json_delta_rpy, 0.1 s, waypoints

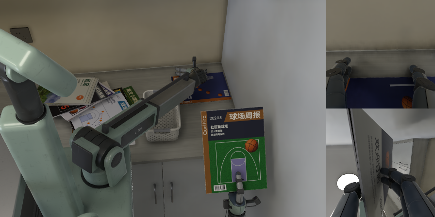R 507 68 261, 0 39 92, 0 92 -39, 0, tips 0 -9 146, 12 6 145, -12 6 145. L 475 879 18, -2 82 -57, 100 -3 -7, 126, tips 0 75 145, 12 -74 147, -12 -74 147. Camera 222 -626 1341, 5 69 -73, 100 -9 -2

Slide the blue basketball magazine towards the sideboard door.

{"right": {"position": {"x": 0.1, "y": 0.8, "z": 0.7}, "rotation": {"roll": -0.2, "pitch": 0.1, "yaw": 0.0}, "thumb": {"thumb_x": 0.0, "thumb_y": 25.9, "thumb_z": -16.0}, "index": {"index_x": 0.0, "index_y": -16.1, "index_z": -7.1}, "middle": {"middle_x": 0.0, "middle_y": -16.1, "middle_z": -7.1}}, "left": {"position": {"x": 2.6, "y": -33.7, "z": -3.9}, "rotation": {"roll": 0.2, "pitch": 0.0, "yaw": -0.1}, "thumb": {"thumb_x": 0.0, "thumb_y": -1.4, "thumb_z": 1.1}, "middle": {"middle_x": 0.0, "middle_y": 0.1, "middle_z": 0.1}}}
